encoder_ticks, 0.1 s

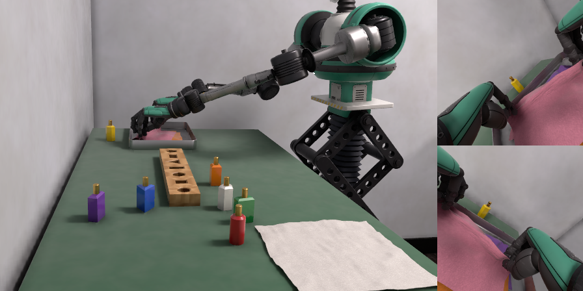R joints 37 22 -34 76 -3 -44 47, 679 -201 41, 38 -2 -93, 92 -12 38, 0, tips 15 33 124, 21 48 125, 3 47 125, -13 47 122, -28 49 109. L joints 74 5 -100 38 13 -13 79, 730 -17 45, 42 -18 -89, -83 33 -45, 0, tips 12 -54 116, 21 -42 123, 4 -74 125, -13 -47 122, -28 -49 109. Torso joints 289. Base. Camera 777 1437 370, -21 -95 -24, -98 20 5
2464,2302,1663,2907,2012,1543,2582,0,15,33,124,21,48,125,3,47,125,-13,47,122,-28,49,109,2890,2104,914,2480,2192,1902,2951,0,12,-54,116,21,-42,123,4,-74,125,-13,-47,122,-28,-49,109,289,0,0,2048

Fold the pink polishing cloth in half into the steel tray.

2464,2302,1663,2908,2012,1543,2583,0,20,70,106,18,26,114,5,37,119,-13,47,122,-28,49,109,2904,2121,909,2515,2208,1886,2945,0,20,-72,104,18,-27,114,4,-74,125,-13,-47,122,-28,-50,109,289,0,0,2048
